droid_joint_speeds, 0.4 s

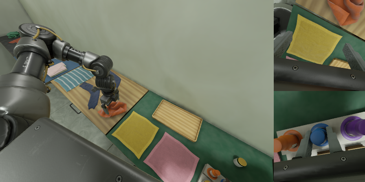R joints 46 66 -120 118 13 -60 -70, 323 -419 66, 44 -17 -88, -35 -94 0, 30. L joints 102 49 -124 127 -66 -8 74, 400 330 260, 0 0 -100, 100 0 0, 110. Torso joints 922. Base. Head 25 48. Camera 121 33 816, 61 28 -75, 42 -91 0

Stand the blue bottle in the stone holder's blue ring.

[-0.01, 0.00, -0.01, 0.00, 0.03, -0.01, -0.02, 0.39, 0.00, 0.00, 0.00, 0.00, 0.00, 0.00, 0.00, 0.00, 0.000, 0.000, 0.000, 0.000, 0.00, 0.00]
